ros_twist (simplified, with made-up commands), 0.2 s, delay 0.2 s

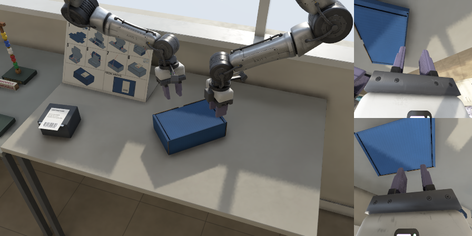R 15 56 962, 24 10 -96, 36 -93 0, 34. L 107 209 964, 0 0 -100, 92 39 0, 34. Base. Camera 1008 74 1778, -73 0 -69, 1 100 -2

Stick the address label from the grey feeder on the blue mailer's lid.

right_twist: {linear: {x: 0.014, y: -0.050, z: -0.008}, angular: {x: 0.11, y: 0.10, z: 0.22}}
right_gripper: {position: 0.034}
left_twist: {linear: {x: 0.000, y: 0.000, z: 0.000}, angular: {x: 0.00, y: 0.00, z: 0.00}}
left_gripper: {position: 0.034}
cmd_vel: {linear: {x: 0.000, y: 0.000}, angular: {z: 0.00}}
